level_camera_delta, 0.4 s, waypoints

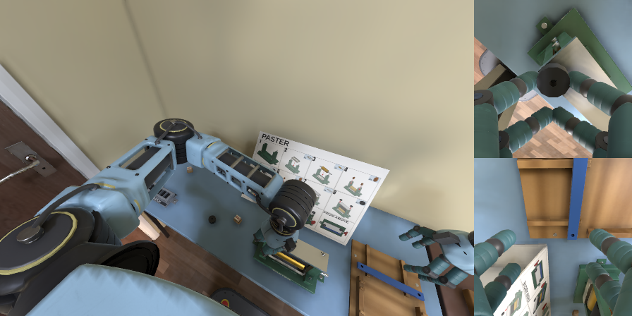R 476 494 118, -21 97 12, -48 0 -88, 66, tips 19 -41 131, 19 41 131, -19 41 131, -19 -41 131. L 101 489 150, 0 100 0, 95 0 32, 22, tips 19 19 131, 19 -19 131, -19 -6 126, -19 6 126. Base. Camera 635, 0 71 70, 100 0 0

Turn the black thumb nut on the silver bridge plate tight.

R500500499500500500501t500500500i500500500m500500500r500500500 L480499504500630500485t500484494i500523490m500507497r500494497 B500500500
